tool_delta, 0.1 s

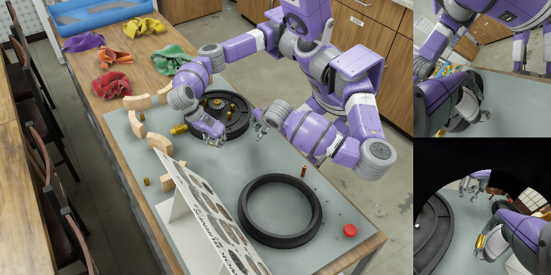R -13 890 812, -2 100 2, 93 3 -36, 15, tips 15 26 124, 16 67 125, 6 44 63, -10 42 56. L 147 900 864, -25 97 1, 3 2 -100, 15, tips 15 -26 125, 15 -68 125, 7 -43 74, -10 -40 66. Base. Camera 967, -3 73 69, 100 4 0

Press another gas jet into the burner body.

R493500526501499500485t502519494i503480494m500500500r500500500 L500500500500500500499t500500500i500500500m500500500r500500500 B500500500
